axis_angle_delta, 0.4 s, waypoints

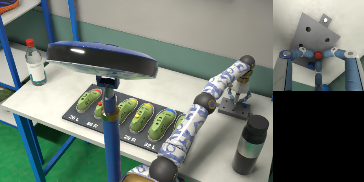R 674 -170 33, 1 -1 -100, 100 -1 1, 30, tips 0 -23 132, 20 11 132, -20 12 133. Base. Camera -655 -212 1156, 69 32 -65, 42 -91 1

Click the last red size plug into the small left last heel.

position: 0.0 0.0 -0.9; rotation: 0.43 0.37 0.82 0.1; gripper: 3.0; thumb: 0.0 0.0 0.0; index: 0.0 -0.1 0.0; middle: 0.0 -0.1 0.0
